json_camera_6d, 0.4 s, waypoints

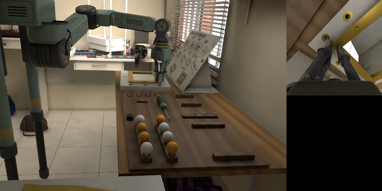R 78 -85 1191, -5 94 33, -77 -25 59, 13. Base. Camera 366, 5 -94 -33
{"arm": {"position": [0.078, -0.085, 1.191], "rotation": [-0.638, 0.230, -0.735, -0.769, -0.249, 0.589], "gripper": 0.013}, "base": [0.000, 0.000, 0.000]}

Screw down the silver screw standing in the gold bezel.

{"arm": {"position": [0.078, -0.085, 1.189], "rotation": [0.254, 0.328, -0.910, -0.966, 0.041, -0.255], "gripper": 0.013}, "base": [0.000, 0.000, 0.000]}
